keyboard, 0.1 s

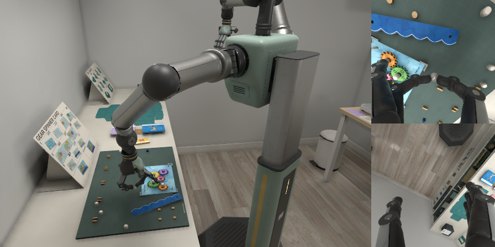R 264 256 1740, 0 100 0, -72 0 -69, 126, tips 0 -75 145, 23 74 147, 0 74 147, -23 74 147. L -199 679 827, 5 100 3, -84 6 -54, 8, tips 0 16 129, 23 -91 138, 0 -11 131, -23 -92 138. Base. Camera 744, 1 42 91, 100 -1 0

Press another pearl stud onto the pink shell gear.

L> d15 w19 e2 x8
